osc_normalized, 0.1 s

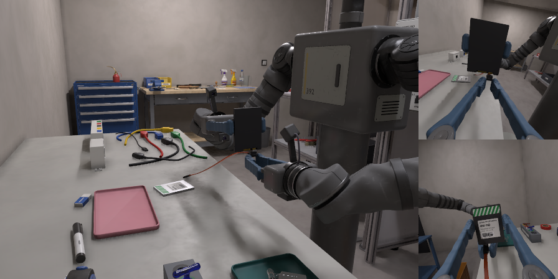R 420 101 1068, 1 99 15, 100 -1 0, 68. L 404 125 985, -3 -100 -8, -100 3 0, 12. Camera 789 741 1215, -39 -89 -24, -92 40 1

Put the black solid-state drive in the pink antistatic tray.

[0.000, 0.000, 0.000, 0.000, 0.000, 0.000, 0.05, 0.002, 0.006, 0.000, 0.000, 0.000, 0.000, 1.00]
